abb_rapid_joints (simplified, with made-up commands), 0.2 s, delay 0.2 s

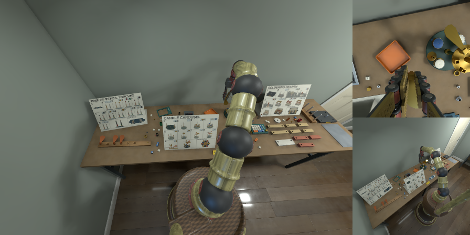R joints 42 43 15 54 0 69 -17, 600 -516 238, 0 1 -100, -44 -90 -1, 11. Torso joints 273. Base. Camera 49 157 938, 57 -22 -79, -36 -93 0
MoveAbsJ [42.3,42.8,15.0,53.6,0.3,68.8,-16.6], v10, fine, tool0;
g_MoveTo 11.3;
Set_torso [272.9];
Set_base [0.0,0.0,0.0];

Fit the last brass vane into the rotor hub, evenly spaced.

MoveAbsJ [49.9,49.9,10.7,45.2,0.4,74.0,-6.4], v300, fine, tool0;
g_MoveTo 7.8;
